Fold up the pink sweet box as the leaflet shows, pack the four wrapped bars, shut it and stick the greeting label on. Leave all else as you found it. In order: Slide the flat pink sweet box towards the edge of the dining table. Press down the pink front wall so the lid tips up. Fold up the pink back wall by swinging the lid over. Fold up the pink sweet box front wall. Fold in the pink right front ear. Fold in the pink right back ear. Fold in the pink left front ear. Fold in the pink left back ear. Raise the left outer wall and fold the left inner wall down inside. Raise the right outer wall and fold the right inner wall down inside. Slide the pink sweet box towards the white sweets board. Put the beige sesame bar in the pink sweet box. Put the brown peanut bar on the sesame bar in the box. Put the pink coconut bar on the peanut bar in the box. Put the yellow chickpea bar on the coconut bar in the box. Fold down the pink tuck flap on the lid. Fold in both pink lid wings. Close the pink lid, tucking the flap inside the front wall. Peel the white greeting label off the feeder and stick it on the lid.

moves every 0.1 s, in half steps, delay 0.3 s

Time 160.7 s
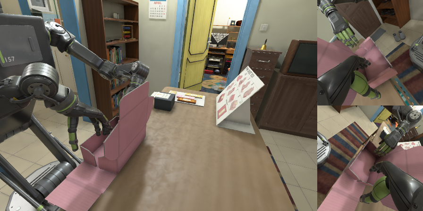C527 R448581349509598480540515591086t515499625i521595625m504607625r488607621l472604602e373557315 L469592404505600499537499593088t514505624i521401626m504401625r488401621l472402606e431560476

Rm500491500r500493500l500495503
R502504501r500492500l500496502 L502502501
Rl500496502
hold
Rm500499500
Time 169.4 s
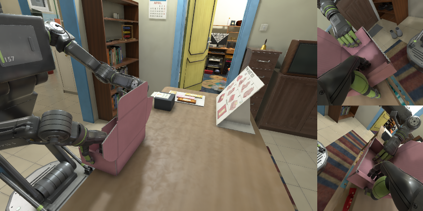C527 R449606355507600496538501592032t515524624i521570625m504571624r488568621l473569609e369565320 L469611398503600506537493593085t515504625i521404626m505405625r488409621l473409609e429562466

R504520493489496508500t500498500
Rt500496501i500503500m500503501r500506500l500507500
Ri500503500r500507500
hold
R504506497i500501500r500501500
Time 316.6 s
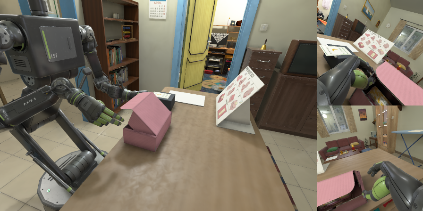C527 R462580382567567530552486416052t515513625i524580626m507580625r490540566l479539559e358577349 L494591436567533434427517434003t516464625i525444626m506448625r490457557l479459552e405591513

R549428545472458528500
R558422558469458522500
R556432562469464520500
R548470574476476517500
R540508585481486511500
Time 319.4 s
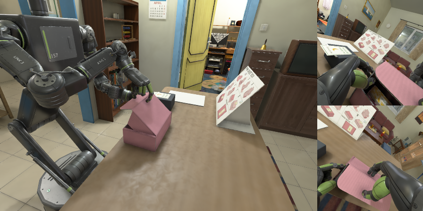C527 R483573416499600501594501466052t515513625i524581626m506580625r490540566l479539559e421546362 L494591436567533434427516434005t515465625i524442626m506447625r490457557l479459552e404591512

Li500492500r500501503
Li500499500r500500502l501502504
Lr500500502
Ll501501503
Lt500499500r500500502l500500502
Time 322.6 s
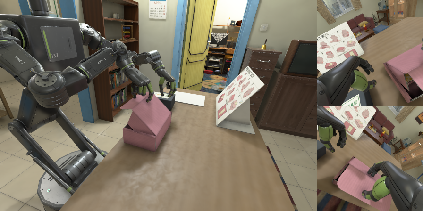C527 R483573416499600500594501466053t515513625i524581626m507580625r490540566l479539559e421546362 L513582450494597475408505539023t515472625i524434626m506434625r490460566l479461559e453553533

Rm499500500 L537544387499560475500
L518548403498546481500
L491554419499530488500
L477560430499520493500
Rm501500500 L475558434498518495500
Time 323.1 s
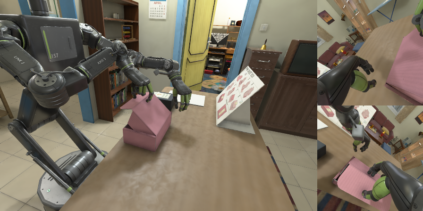C527 R483573416499600501594501466053t515513625i524581626m506581625r490540566l479539559e421546362 L529588425502599485448513585023t515472625i524434626m506434625r490460566l479461559e464548503

L474548453499512497500
Rm501499500 L476534477
L485520495
hold
L504506497
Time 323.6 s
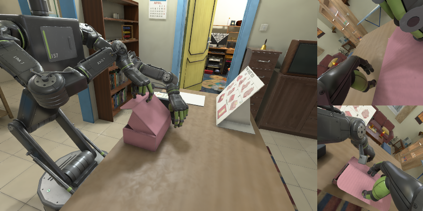C527 R483573415499600501594501466053t515513625i524581626m506581625r490540566l479539559e421546362 L524601407505599484468517593023t515472625i524434626m506434625r490460566l479461559e461550486

hold
R503504499m499500500 L504506497
R502510501495500484500
R499518502487500464500 Lt500501500
R502530501485500459500t500501499
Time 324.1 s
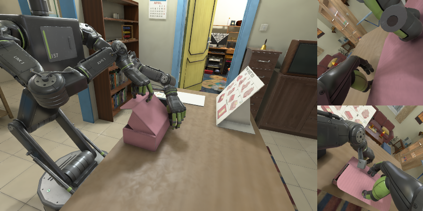C527 R483573416499600501594501466053t515513625i524581626m507580625r490540566l479539559e421546362 L521603407505599484468517593022t515472625i524434626m506434625r490460566l479461559e461552487

R510540498486500466500
R522548493495500484500 Lt501502500
R530550489501500503500t501501500m501500500e494508499
R522546491501502503500e496506500 Lt502503500
R506538496496500494500
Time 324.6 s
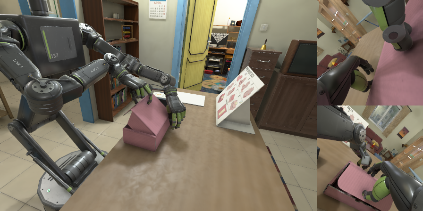C527 R484578416526596491590473467053t514512624i524581626m506581625r490540566l479539559e417551360 L521603407505599484468517593022t514471624i524434626m506434625r490460566l479461559e461552487

R492534503495500488500t501505500i499499499m500498499 Lt502503500
R487530504495500488500t501510500i499496499m499496499r500501498l500500499
R489522504497500492500l500500498 Lt502504500
Rm499493499r500500497
Rt501508500r500500497l500501498
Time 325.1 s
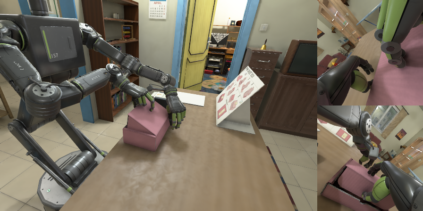C527 R486587415529595489589469467058t514509624i524582625m507582625r490540566l479539560e415554360 L521603407505599484468517593022t514471624i524434626m506434625r490460566l479461559e460552487

Rl500501498 Lt501502501
R501508498
R504512497504500513500
R505518498511498528500 Lt501501501
R502514501514498539500 Lt501500500
R495512502516500544500t501508499m500496500r500501500 Lt501500500
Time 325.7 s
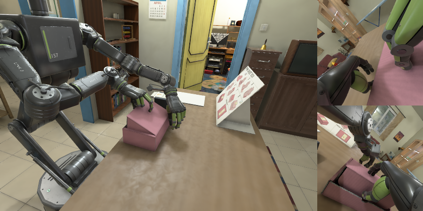C527 R485588415532594488588466468056t514511624i523581625m506583625r490540562l479540556e414556360 L521603407505599484468517593024t515474624i524434626m506434625r490460566l479461559e460552487

R492512503511500535500t501510499 L516496504500498500500
R494518504507500522500t500510499i500496500m500494500r500501499l500500499 L529482514500494500500
R496518504t500510499i500495500m500493500r499501498l500501498 L535462538496490503500t499499500
R497518501i500495500r499500497e497502496 L533448559492486507500
R499516502501500503500t500504500i500496500m500496500r500500497l500501498e498500495 L531442572490484511500
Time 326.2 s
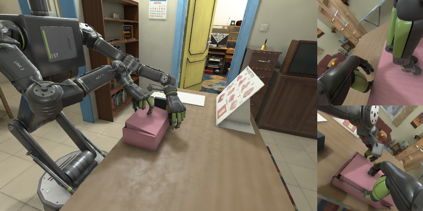C527 R484590416505600498594495467051t515514624i523579625m506581625r490541562l479540556e416554361 L522603407505599484468517593024t516473625i524434626m506434625r490460566l479461559e461552487

R500514500t500501500 L528442573490484511500
R500512500t500495500i500502500m500504500r500501500l501500500 L511450575487480503500
Rt500494501i500502500m500504501r500499507l501498506 L484466580484474496500
Rt500492501i500506501m500506501 L466474586480468490500
L463476582480470490500
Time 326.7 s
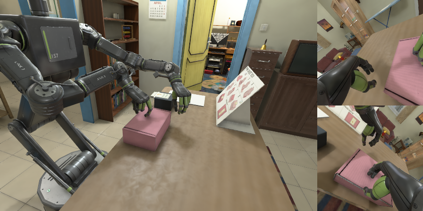C527 R483593416501600500594499466037t515523624i523576625m506573625r490542558l478541553e417554361 L529588423502598478455520587023t515472625i524434626m506434625r490460566l479461559e463550501

Ri501506500m501505500r500500502l500500502 L477486545488484494500
R504508497 L495498509
hold
Ri500503500
Rm500501501
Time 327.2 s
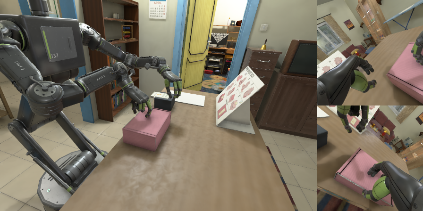C527 R482593416501600500594499466050t515514625i523579626m506579625r490541565l479539559e416554361 L522580442514593466439535571023t515472625i524434626m506434625r490460566l479461559e453556530

R501502498500500500500
hold
Ri500499500
R503504499i500497500
hold
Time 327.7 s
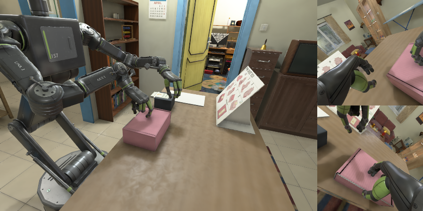C527 R482594416501600500594499467053t515514625i524582625m507581625r490541566l479539560e416554361 L522580442515593466439536570023t515472625i524434626m506434625r490460566l479461559e453556530

Rm499500500 L501502503498498499500
L492494521495490497500
R501506498501500503500 L481486546489482495500
L467478575483472489500
L458474587479468487500
Rm500500501 L471480557484478492500
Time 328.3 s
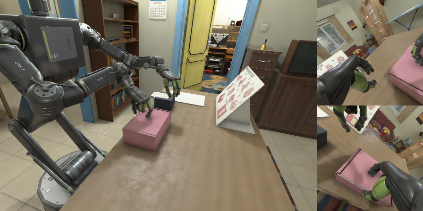C527 R483594416501600500594499467052t515514625i524580625m506580625r490541566l479539560e416554361 L521579445518592464436539566023t515472625i524434626m506434625r490460566l479461559e451557532

R502508496 L493494519
hold
L506504496
hold
hold
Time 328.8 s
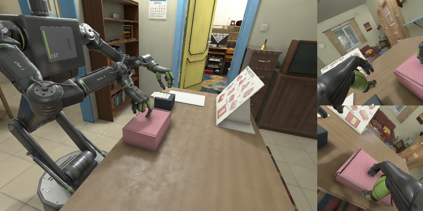C527 R482594416500600500594500467052t515514625i524580625m506581625r490541566l479539560e416554361 L514573459531585457429551548023t515472625i524434626m506434625r490460566l479461559e437560548

R501482498t500497500i500503500m500504500
R501464498m500504500
R504470497
Rm500501500
Rt500499500m500499500
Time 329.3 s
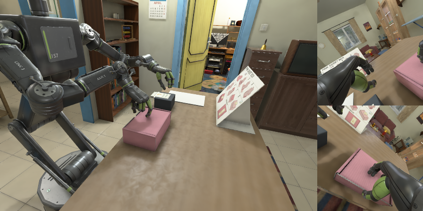C527 R482591416500600500594500466055t515512625i524582625m506582626r490541566l479539560e417554361 L514574459531585457429550549023t515472625i524434626m506434625r490460566l479461559e437559548

R503502499
R503500499t500505500i500495500m500495500 L496506503501500498500t500506500i500495500m500495500
R503496499t500505500m500495500 L473514527495496493500
R501494498i500495500m500495500 L446522553488490487500
R501492498t500504500i500495500m500494500 L431526566488490485500i500498500m500498500
R501490498t500504500i500495500m500494500 L431526566488490485500
